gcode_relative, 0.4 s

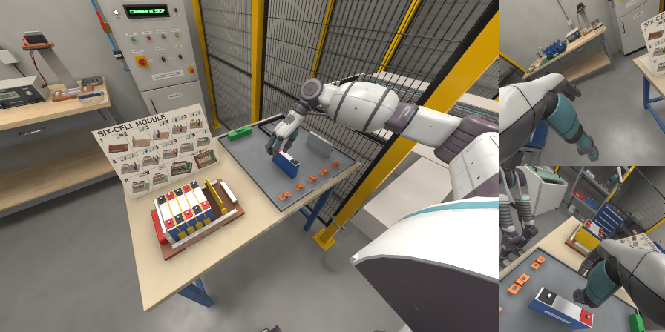R 587 -411 145, 3 7 -100, -10 99 7, 37, tips 21 29 153, 30 87 155, 5 87 154. L 456 519 330, 1 0 -100, -94 -34 -1, 119, tips 21 13 152, 30 -130 154, 6 -130 154. Base. Head -28 46. Camera 169 -38 617, 61 -33 -72, -47 -88 0

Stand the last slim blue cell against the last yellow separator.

T1 G91 G1 X2.9 Y-37.4 Z-11.5 A-1.5 B1.3 C0.0 S37.6
